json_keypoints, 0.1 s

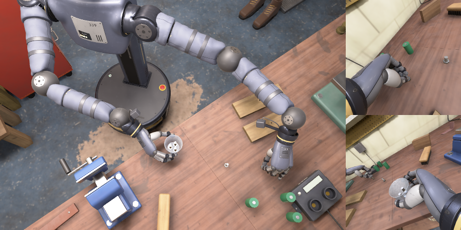R 454 416 54, -31 85 -44, 94 34 0, 58, tips 15 9 124, 21 82 126, 4 82 125, -12 78 122, -27 78 109. L 443 768 45, 17 -11 -98, -97 -19 -14, 0, tips 16 -37 124, 21 -51 125, 4 -53 125, -12 -48 122, -28 -90 109. Camera 666 485 1021, -32 -10 -94, -25 97 -1
{"right": {"points": [491.1, 314.8, 106.4, 417.6, 403.1, 54.1, 490.8, 429.5, 53.9], "thumb": [15.4, 9.0, 124.5], "index": [21.1, 81.7, 125.7], "middle": [4.4, 81.9, 125.3], "ring": [-12.3, 77.7, 121.7], "little": [-27.2, 78.3, 108.9]}, "left": {"points": [423.0, 781.6, 162.4, 433.3, 766.4, 43.4, 452.7, 770.2, 46.2], "thumb": [15.8, -37.1, 124.0], "index": [20.6, -50.5, 124.6], "middle": [3.6, -52.9, 125.4], "ring": [-12.0, -47.9, 121.9], "little": [-27.7, -90.2, 108.9]}}

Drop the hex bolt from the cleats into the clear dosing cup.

{"right": {"points": [490.9, 314.6, 106.6, 424.3, 405.3, 54.3, 483.8, 426.9, 54.1], "thumb": [15.4, 18.4, 124.2], "index": [20.9, 77.2, 125.5], "middle": [4.5, 78.7, 125.1], "ring": [-12.3, 77.6, 121.6]}, "left": {"points": [423.9, 768.4, 186.6, 434.1, 753.3, 67.6, 453.5, 757.1, 70.4], "thumb": [14.8, -41.2, 123.0], "index": [20.6, -49.6, 124.5], "middle": [4.1, -50.2, 123.6], "ring": [-12.1, -47.8, 121.9], "little": [-27.4, -90.3, 109.0]}}
